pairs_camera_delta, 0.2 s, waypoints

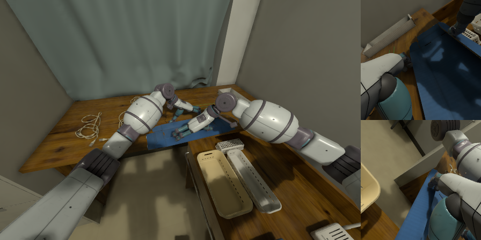R 72 79 669, -12 51 85, -93 24 -27, 119, tips 24 -46 129, 30 159 130, 8 162 130. L 34 5 793, 1 77 64, -94 22 -24, 119, tips 18 44 130, 28 -160 129, 6 -160 132. Base. Head -9 40. Camera 610, 0 -77 -64

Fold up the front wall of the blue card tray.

R: position x=-4 y=-9 z=+19 rotation rx=-0.2 ry=+0.1 rz=-0.2 thumb thumb_x=-9 thumb_y=+2 thumb_z=+0 index index_x=+0 index_y=+0 index_z=+1 middle middle_x=-7 middle_y=-5 middle_z=+4 | L: position x=+4 y=+8 z=+0 rotation rx=+0.2 ry=+0.4 rz=+0.2 thumb thumb_x=+14 thumb_y=+1 thumb_z=-1 index index_x=+11 index_y=+3 index_z=+3 middle middle_x=+0 middle_y=+0 middle_z=+0 | base forward=+0 left=+0 turn_left=+0.0
